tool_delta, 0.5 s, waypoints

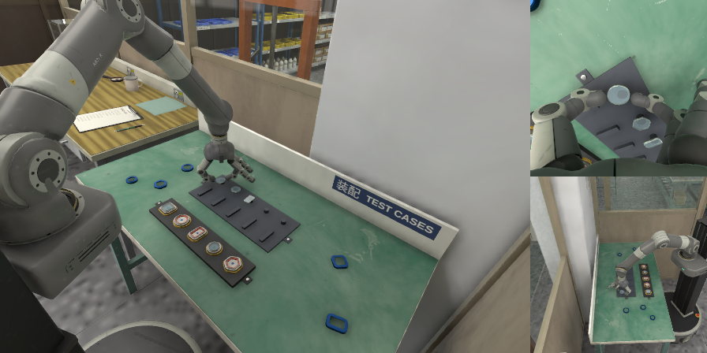R -134 668 891, 0 100 0, 97 0 24, 39, tips 0 -32 158, 30 125 157, 0 30 160, -30 121 161. Base. Camera 685, 4 58 81, 100 -6 0

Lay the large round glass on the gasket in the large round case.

R500500499500500500489t500505500i500498501m500493500r500504496 B500500500
